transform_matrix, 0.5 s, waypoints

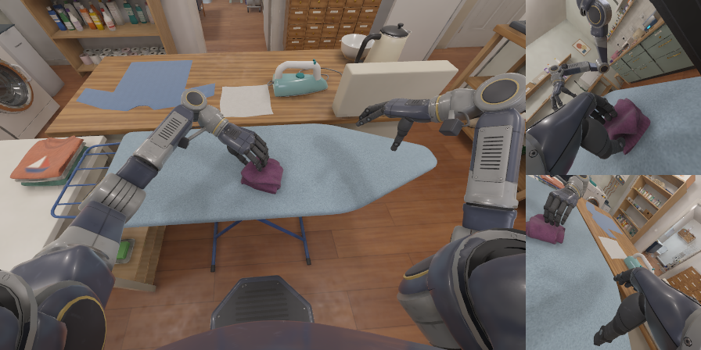R 497 -369 366, 13 11 -99, 75 64 17, 96, tips 15 -12 123, 21 106 124, 4 106 125, -13 107 121, -28 101 104. L 475 -5 285, -14 -40 -91, 59 70 -40, 41, tips 15 -19 124, 21 -74 125, 4 -75 125, -13 -75 122, -27 -77 109. Base. Camera 105 -7 770, 56 -4 -83, -8 -100 0
right matrix: -0.645 0.753 0.129 0.497 0.764 0.635 0.111 -0.369 0.002 0.170 -0.985 0.366; gripper: 0.096; thumb: 0.015 -0.012 0.123; index: 0.021 0.106 0.124; middle: 0.004 0.106 0.125; ring: -0.013 0.107 0.121; little: -0.028 0.101 0.104
left matrix: -0.798 0.586 -0.140 0.475 0.587 0.704 -0.400 -0.005 -0.136 -0.402 -0.906 0.285; gripper: 0.041; thumb: 0.015 -0.019 0.124; index: 0.021 -0.074 0.125; middle: 0.004 -0.075 0.125; ring: -0.013 -0.075 0.122; little: -0.027 -0.077 0.109
base: 0.000 0.000 0.000

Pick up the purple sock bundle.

right matrix: -0.645 0.753 0.129 0.497 0.764 0.635 0.111 -0.361 0.002 0.170 -0.985 0.366; middle: 0.004 0.107 0.125; ring: -0.013 0.106 0.122; little: -0.029 0.105 0.102
left matrix: -0.799 0.585 -0.140 0.491 0.586 0.704 -0.401 0.049 -0.136 -0.402 -0.905 0.331; thumb: 0.015 -0.018 0.124; index: 0.021 -0.075 0.126; ring: -0.013 -0.074 0.122; little: -0.027 -0.076 0.109
base: 0.000 -0.001 0.000
